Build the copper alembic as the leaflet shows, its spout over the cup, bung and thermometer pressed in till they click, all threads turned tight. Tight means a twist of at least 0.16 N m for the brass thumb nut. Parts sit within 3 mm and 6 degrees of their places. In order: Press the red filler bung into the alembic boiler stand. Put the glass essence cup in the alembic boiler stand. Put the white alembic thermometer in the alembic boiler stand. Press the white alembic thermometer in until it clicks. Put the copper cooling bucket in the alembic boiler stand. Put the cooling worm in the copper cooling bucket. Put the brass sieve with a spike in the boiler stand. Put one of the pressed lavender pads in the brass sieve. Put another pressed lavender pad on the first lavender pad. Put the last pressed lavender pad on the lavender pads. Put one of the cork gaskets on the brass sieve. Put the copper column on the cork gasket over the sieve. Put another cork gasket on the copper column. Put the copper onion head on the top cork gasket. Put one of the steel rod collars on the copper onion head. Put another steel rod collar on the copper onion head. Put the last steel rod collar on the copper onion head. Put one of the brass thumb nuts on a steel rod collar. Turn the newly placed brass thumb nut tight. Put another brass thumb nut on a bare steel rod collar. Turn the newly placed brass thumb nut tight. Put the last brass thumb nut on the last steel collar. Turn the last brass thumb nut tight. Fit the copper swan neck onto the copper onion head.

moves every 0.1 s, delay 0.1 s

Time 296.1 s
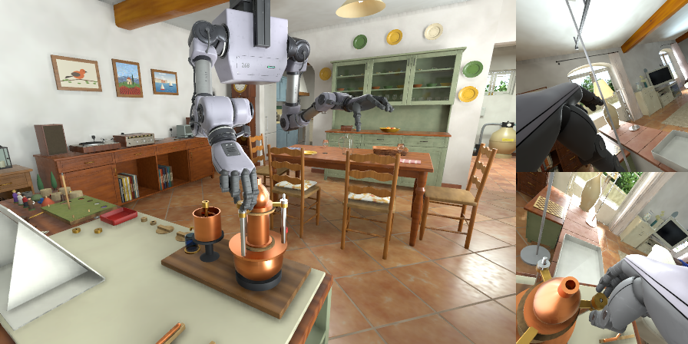C514 R490553385499600500569501428030t515524625i523570625m505570625r489540566l473538559e449514478 L602512482508571430453565560096t515512623i526395624m505394625r484394622l460398603e544520594

R500498499501437499500t500504500i500496500m500497500
R500498499501438498500t500506500i500495500m500496500
R501498499501469498500m500495500
R501498499500516498500t500505500i500495500m500495500
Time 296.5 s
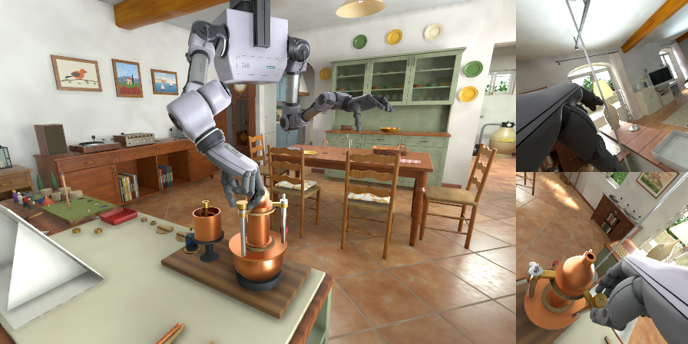C514 R490552384499600500600501494023t515528625i522566625m505566625r489540566l473538560e449503461 L602512482508571430453565560096t515512623i526395624m505394625r484394622l460398603e544520594

R501501502501549499500t500501499i500499500m500495500
R501501502500561499500m500495500
R500501500500563500500t502507498i500497499m500497499r500500499
R500500500500563500500t502515496i499493498m500495497r500500497l500500498
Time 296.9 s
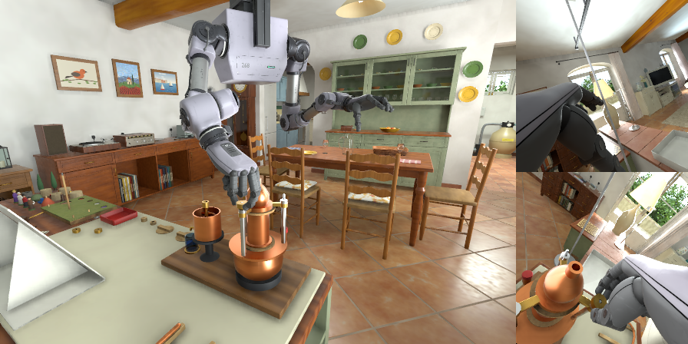C514 R490553385500600501568500426021t514528624i522565626m505564626r489540566l473538560e449514478 L602512482508571430453565560096t515512623i526395624m505394625r484394622l460398603e544520594

R500500500500563500500t502520495i499490498m500492496
R500500500499562501500i499490497r500500497l500500497
R500500499499561501500m500491496r500500497
R500501499500562501500l500500498
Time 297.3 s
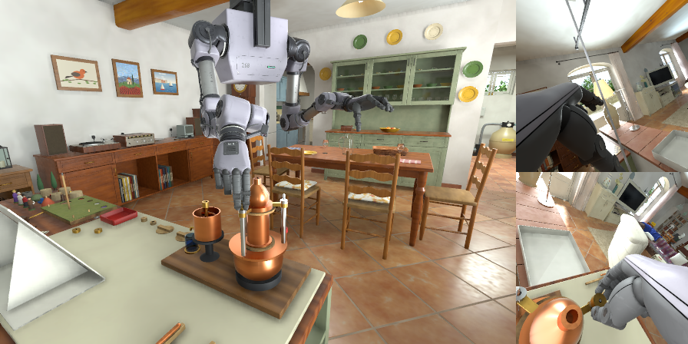C514 R491553385502600500485500401019t514530624i522565625m505564625r489540562l473538557e466515485 L602512482509571430453565560096t515512623i526395624m505394625r484394622l460398603e544520594

R500500499500561501500r500500497l500500498
R500500500500563501500t502517495m500492497l500500498
R500500500500561501500t501508498i500496499m500496499r500500499l500500499
R499500500501559501500t501500500i500501500m500500501r500500502l500500501
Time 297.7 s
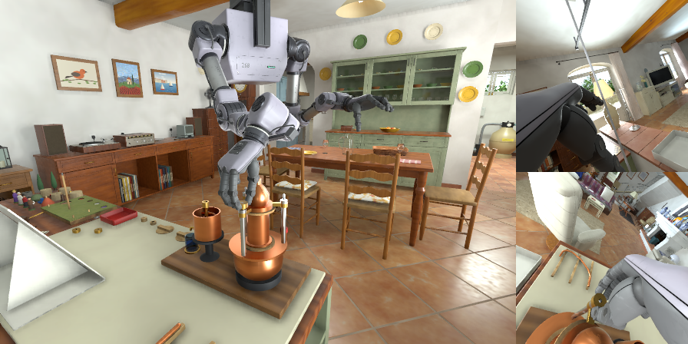C514 R491553385501600499414501449019t514530625i522564625m505564625r489540559l473538554e481504474 L602512482509571430453565560096t515512623i526395624m505394625r484394622l460398603e544520594

R499500500501546501500t500499500m500501500r500500502
R499500501500524501500i500501500
R499500501500508500500t500500499i500501500m500501499
Rt501500500i500502500m500502500
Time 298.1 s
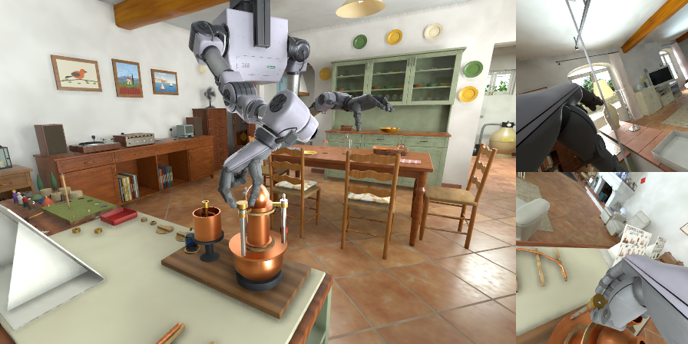C514 R490553385500600499401500489023t514527625i522566625m505565625r489540561l473538556e486493463 L602512482508571430453565560096t515512623i526395624m505394625r484394622l460398603e544520594

Rt500496500i500504500m500504500
Ri500503500m500503500
hold
R500500500500498500500t501499500r500500502l500500502
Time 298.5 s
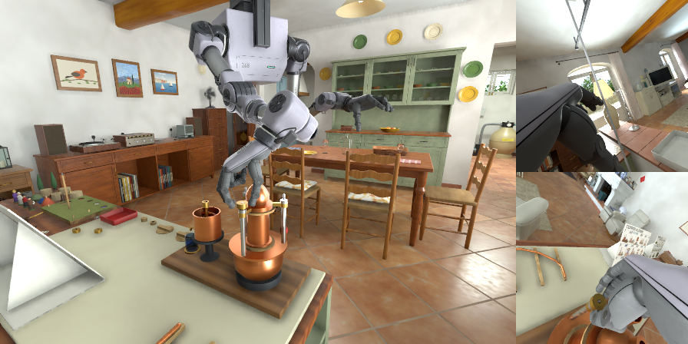C514 R490553385500600500401500489030t514524625i523570625m505569625r489540561l473538556e486493463 L602512482508571430453565560096t515512623i526395624m505394625r484394622l460398603e544520594

R501501499500481500500r500500503l500500503
R502501498500458500500r500500503l500500503
R501502501500444501500r500500503
R499500501500440501500t500501500m500501500
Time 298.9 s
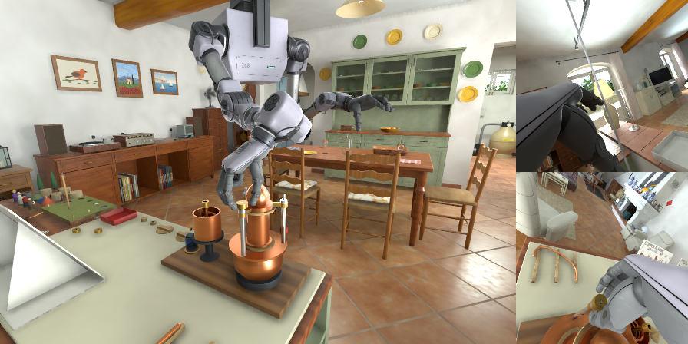C514 R491553384500600500418500443031t515524625i523570625m505569625r489540565l473538559e480505474 L602512482508571430453565560096t515512623i526395624m505394625r484394622l460398603e544520594

R499499500500438500500
R499499500499437500500
R500500501499437499500
R500500501499438499500
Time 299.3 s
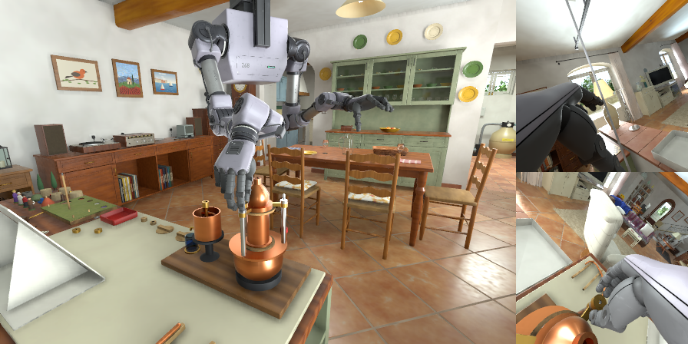C514 R491553385499600501491501400030t515525625i523570625m505570625r489540566l473538559e466515485 L602512482508571430453565560096t515512623i526395624m505394625r484394622l460398603e544520594

R499499500499437499500
R500499500500437499500
R500499500500438499500
R500499499500437499500t500502500i500499500
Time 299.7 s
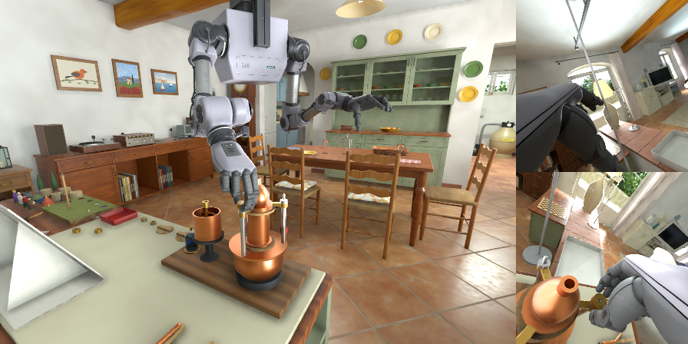C514 R491553385499600500564501423030t515525625i523570625m505570625r489540566l473538559e453515480 L602512482508571430453565560096t515512623i526395624m505394625r484394622l460398603e544520594

R499499499501438499500t500505500i500495500m500496500
R500498500501439499500t500506500i499495500
R501498500501472498500t500506500i499494500m500496500
R501499500500520499500t500500499i499494499m500495500
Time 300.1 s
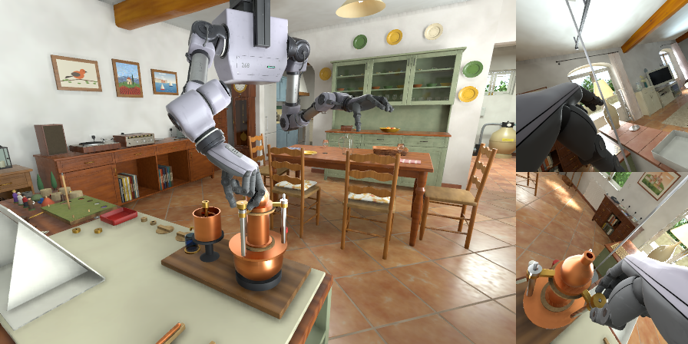C514 R490552384500600499600500494023t515527625i522565626m505566625r489540566l473538559e449503461 L602512482508570430453565559096t515512623i526395624m505394625r484394622l460398603e544520594

R500502502501551500500t500501499i500499499
R501501502500562499500m500495500
R500500500499562499500t501504500i500498500m500499500
R501500500499563500500t501510498i500494499m500497498r500500499l500500499
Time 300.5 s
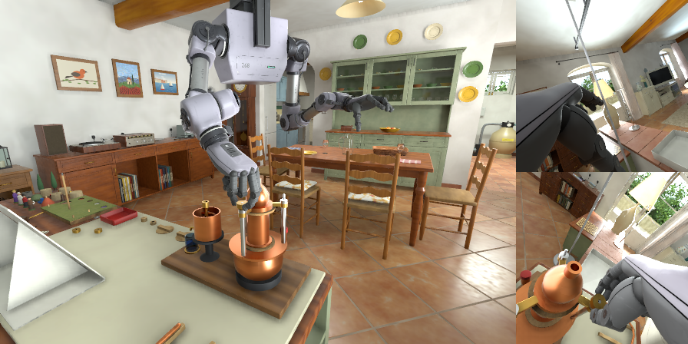C514 R490553384500600500574500433022t514527625i522565625m505563626r489540566l473538559e448511473 L602512482508571430453565560096t515512623i526395624m505394625r484394622l460398603e544520594

R501500500500563500500t502517495i499491498m500494497r500500497l500500497
R501500499500562501500t502519494i499490497m500492496
R501500499499563501500i499490497m500492497r500500497
R501500499499562501500t503518495r500500497l500500498
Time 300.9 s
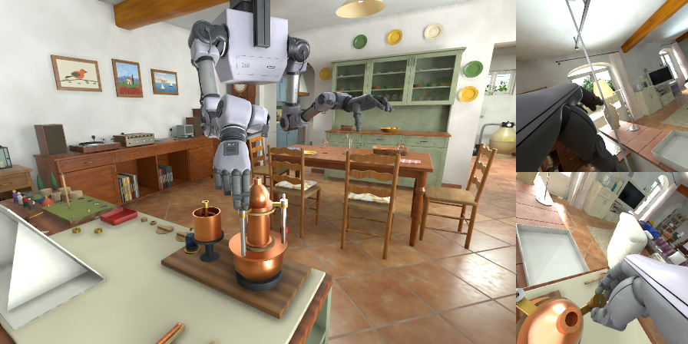C514 R490553385501600501483501401019t513529624i522563625m505562625r489540563l473538556e467515485 L602512482509571430453565560096t515512623i526395624m505394625r484394622l460398603e544520594

R501500499500562501500l500500498
R501500499500563501500t504517496i499492498m500494498r500500498
R501499499500559502500t502508498i500496499m500497499r500501500
R501499499500555501500t501500500i500501500m500500499r500500501l500500501
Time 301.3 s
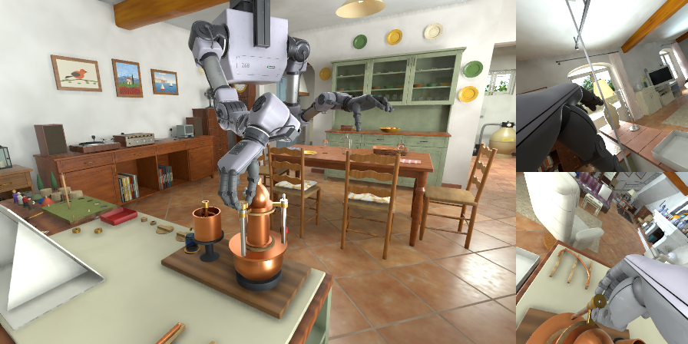C514 R490553384501600500419500441019t513529624i522563625m505562625r489540560l473538554e478508477 L602512482509571430453565560096t515512623i526395624m505394625r484394622l460398603e544520594

R501499499501537501500t500499500m500501500
R501499499501497501500i500501500
R500500501501463500500t500499500i500501500m500500499l500500501
R500501503500445500500t500498500i500502500m500500499
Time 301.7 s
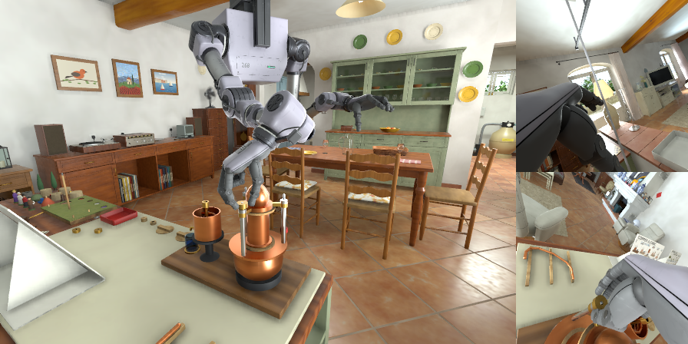C514 R491553384500600500411500455023t513527625i522565625m505565625r489540561l473538556e482502471 L602512482508571430453565560096t515512623i526395624m505394625r484394622l460398603e544520594

R500500501500440500500t500496500i500504500m500503500
R500500500499438500500i500504500m500503500
R499500500499437500500t500499500i500502500
R499500500499438500500t501500500i500501500m500502500r500500502l500500501
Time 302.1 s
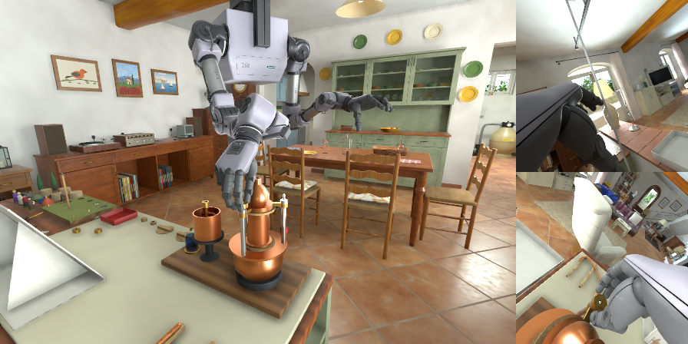C514 R491553385500600500477500403030t513523625i522569625m505568625r489540561l473538556e469514484 L602512482508571430453565560096t515512623i526395624m505394625r484394622l460398603e544520594

R500499500500438500500t502501500r500500503l500500502
R500499500500437499500r500500503l500500503
R500499500500438499500r500500503
R500500500501439499500
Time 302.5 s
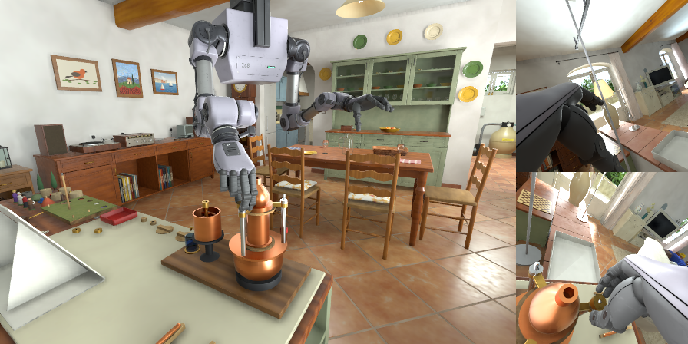C514 R490553385499600499560500420030t514524625i522569625m505569625r489540565l473538559e452515480 L602512482508571430453565560096t515512623i526395624m505394625r484394622l460398603e544520594

R500500500501437499500t501503500i500498500m500499500
R500499499501438499500t500506500i500495500m500496500
R499498499501441499500t500506500
R500497500501463498500t500505500i500495500m500496500
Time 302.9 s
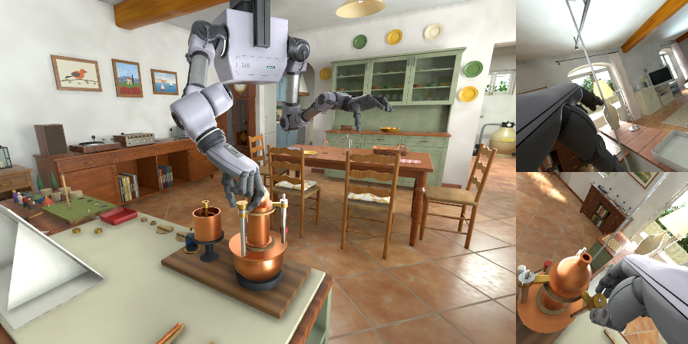C514 R490553384499600499600501494023t515528625i522566626m505566625r489540566l473538559e449503462 L602512482508571430453565560096t515512623i526395624m505394625r484394622l460398603e544520594

R501498500501484498500t500500499i500499500m500496501
Rt500500499m500496500
Rm500495500
R500500500501505500500t501509498i500496499m500499499r500500499
